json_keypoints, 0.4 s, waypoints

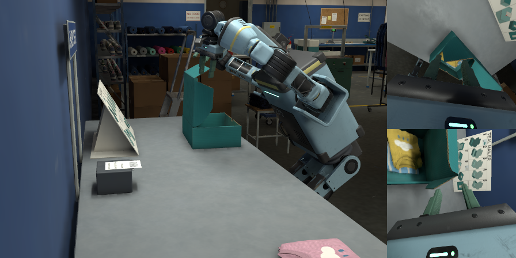R 493 -170 359, 62 40 -67, 69 13 71, 45. L 552 199 334, 7 -20 -98, 49 -85 21, 45. Base. Camera 965 1810 515, -21 -95 -24, -98 22 0
{"right": {"points": [418.8, -218.4, 439.6, 471.0, -174.1, 335.8, 515.9, -165.8, 382.5]}, "left": {"points": [544.0, 223.1, 450.9, 567.9, 171.1, 340.6, 536.0, 226.4, 326.9]}, "base": [0.0, 0.0, 0.000]}

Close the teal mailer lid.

{"right": {"points": [456.6, -236.7, 465.4, 477.2, -202.4, 347.6, 530.2, -183.1, 380.7]}, "left": {"points": [559.1, 214.0, 449.1, 583.6, 164.2, 337.9, 545.0, 215.4, 325.6]}, "base": [0.5, 0.0, 0.000]}
